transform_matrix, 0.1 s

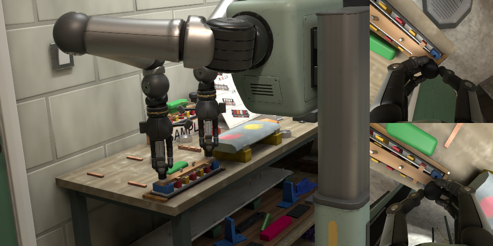R 387 -111 96, 1 1 -100, 58 -81 0, 31, tips 0 -22 144, 23 17 145, 0 27 147, -23 15 144. L 389 121 95, 0 -1 -100, -60 80 0, 31, tips 0 22 144, 23 -14 144, 0 -27 147, -23 -16 145. Base. Camera -567 1221 585, 60 -76 -25, -79 -60 -6
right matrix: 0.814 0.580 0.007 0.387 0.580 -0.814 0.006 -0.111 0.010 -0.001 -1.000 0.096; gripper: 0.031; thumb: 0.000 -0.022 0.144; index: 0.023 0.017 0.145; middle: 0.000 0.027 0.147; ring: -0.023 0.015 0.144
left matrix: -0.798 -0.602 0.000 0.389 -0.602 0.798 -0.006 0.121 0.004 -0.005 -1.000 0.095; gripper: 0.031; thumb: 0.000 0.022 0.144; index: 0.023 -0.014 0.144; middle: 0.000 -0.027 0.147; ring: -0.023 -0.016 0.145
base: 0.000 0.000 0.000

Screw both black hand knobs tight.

right matrix: 0.993 0.121 0.010 0.389 0.121 -0.993 0.010 -0.110 0.011 -0.009 -1.000 0.096; gripper: 0.017; thumb: 0.000 -0.010 0.140; index: 0.023 0.012 0.144; middle: 0.000 0.012 0.143; ring: -0.023 0.013 0.144
left matrix: -0.989 -0.148 -0.004 0.390 -0.148 0.989 -0.006 0.121 0.005 -0.005 -1.000 0.095; gripper: 0.017; thumb: 0.000 0.010 0.139; middle: 0.000 -0.012 0.144; ring: -0.023 -0.014 0.145
